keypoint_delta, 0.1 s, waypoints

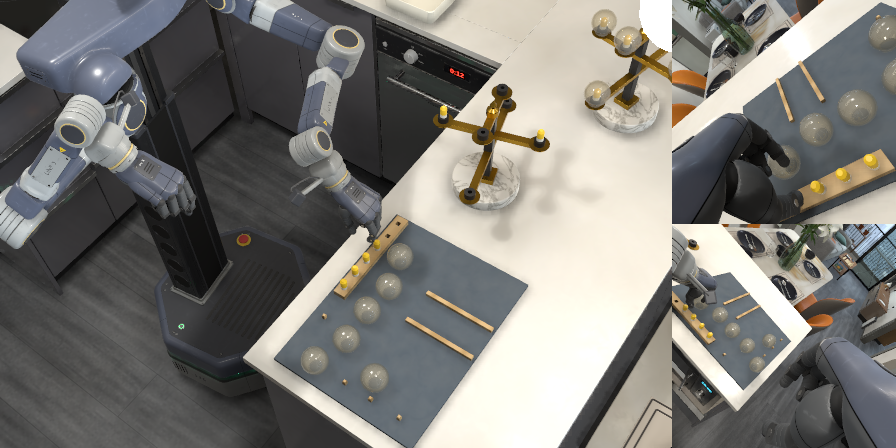R -387 1203 945, 0 100 0, 94 0 -35, 24, tips 15 20 125, 15 74 126, 6 44 75, -10 40 66, -21 40 59. L -58 1487 1069, 1 100 0, -84 1 54, 16, tips 15 -26 124, 15 -69 125, 7 -44 74, -10 -40 66, -21 -39 60. Base. Camera 1614, -6 80 59, 100 8 0

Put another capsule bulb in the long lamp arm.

R512501501498499500498500500t501501500i499500500m500500500r500499500l500500500 L509504501495499501503499497t500500500i500500500m500500499r500499499l500500499 B501501500
